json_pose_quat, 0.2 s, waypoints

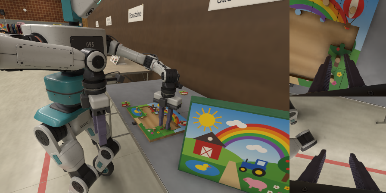R 354 -223 128, 0 0 -100, 79 -62 0, 58. L 516 66 37, 0 0 -100, 95 -31 0, 30. Base. Camera 639 -542 458, -33 85 -40, 92 38 4
{"right": {"position": [0.354, -0.223, 0.128], "rotation": [0.001, -0.899, -0.438, -0.002], "gripper": 0.058}, "left": {"position": [0.516, 0.066, 0.037], "rotation": [0.000, 0.809, 0.588, 0.000], "gripper": 0.030}, "base": [0.000, 0.000, 0.000]}

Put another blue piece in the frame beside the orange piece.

{"left": {"position": [0.515, 0.074, 0.065], "rotation": [-0.002, 0.809, 0.588, 0.004], "gripper": 0.058}}
